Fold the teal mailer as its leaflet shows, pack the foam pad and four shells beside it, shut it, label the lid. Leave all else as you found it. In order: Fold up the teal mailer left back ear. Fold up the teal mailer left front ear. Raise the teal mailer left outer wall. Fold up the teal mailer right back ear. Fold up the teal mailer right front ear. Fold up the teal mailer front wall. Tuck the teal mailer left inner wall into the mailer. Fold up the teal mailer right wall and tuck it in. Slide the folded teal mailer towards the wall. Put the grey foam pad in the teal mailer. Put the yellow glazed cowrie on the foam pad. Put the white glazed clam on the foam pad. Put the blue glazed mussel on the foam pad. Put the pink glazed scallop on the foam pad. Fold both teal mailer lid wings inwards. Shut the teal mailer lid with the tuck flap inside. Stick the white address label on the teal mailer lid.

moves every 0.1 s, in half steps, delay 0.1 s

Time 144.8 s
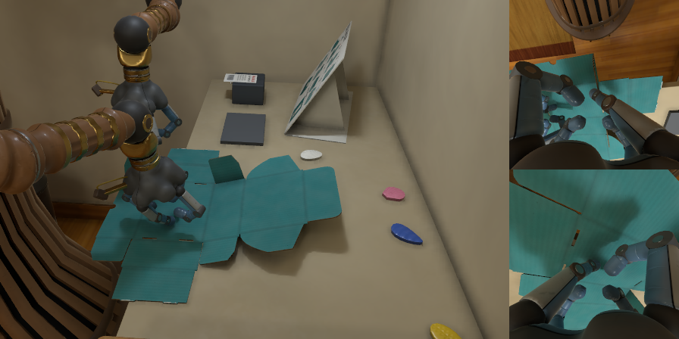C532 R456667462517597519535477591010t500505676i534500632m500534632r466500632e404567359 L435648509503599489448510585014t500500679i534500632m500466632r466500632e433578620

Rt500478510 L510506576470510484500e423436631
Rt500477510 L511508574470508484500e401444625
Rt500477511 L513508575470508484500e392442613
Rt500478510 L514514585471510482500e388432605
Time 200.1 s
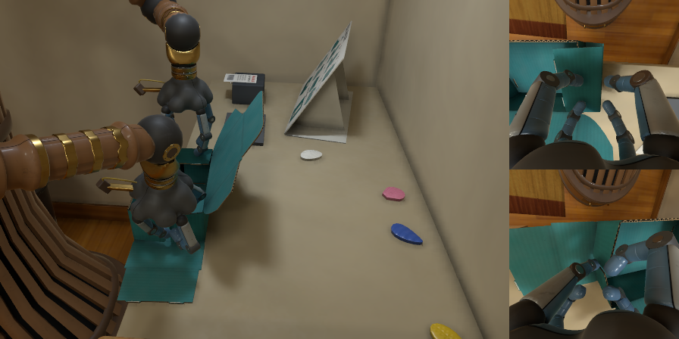C532 R458661443494595530572483567011t500503677i534500632m502533629r466500633e390565353 L461646513500600497430502571059t500539679i541500679m499461679r461500679e430585614

R500514504498500492500t500496503m497502505
Rt500496502m497503505 Li502499502m500503500
R498512503498500499500t500499500i500499503m497503506
Ri500498503m496503506
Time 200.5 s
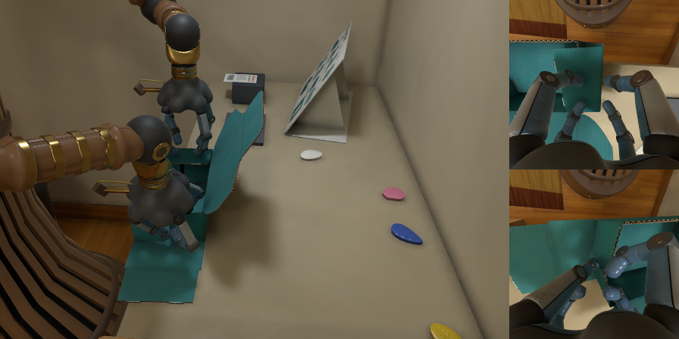C532 R458661444501595530571478567013t500500679i534501630m501533630r466500633e387566353 L461646513500600497429502571059t500539679i541500679m499460679r461500679e430585614

Rt500497501i501498504
Rm496503507
R499514502t500497502i501497504 Lm501504501
R500516504i501497504m497504508 L497518505i501499502
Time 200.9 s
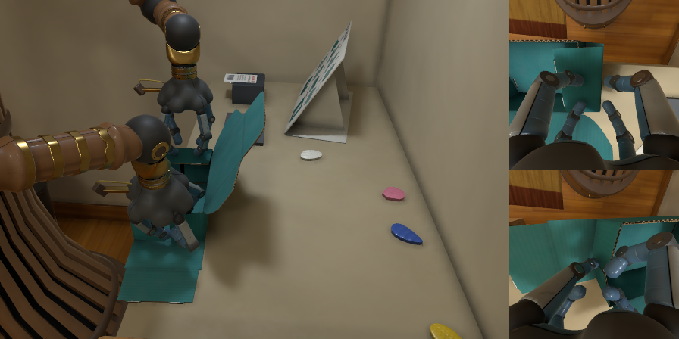C532 R458661444501595530571478567014t500500679i534501631m500533630r466500633e386566353 L461646513500600497429502571059t500539679i541500679m499460679r461500679e430585614

R500518504 L497494505
R500518504i502497504 L497468505507498500500m501504500e524484491
R500520504t500497501m496504508 L498452499504484500500i500501500m500501499e538466495
R500520504i502498505 L495452492503468499500i498501498m500498499e546452497
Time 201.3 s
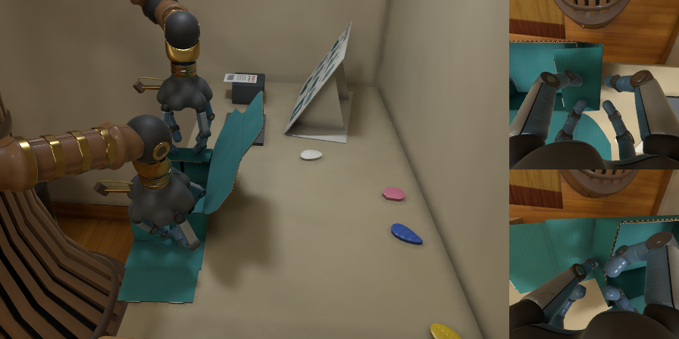C532 R459661445501595530571478567015t500499680i534500631m501534631r466500632e387566353 L461643514500600499429501570056t500539679i542499681m500464680r461500679e431584614

Rt500498501 L491466488502448501500i497501498e531472491
Rt500500499m495505509 L489476487502432501500e501512479
Rt500501500 L489482484500424500500e479542469
Rt500501499i503498506 L489484484500420500500m500499500e470550465
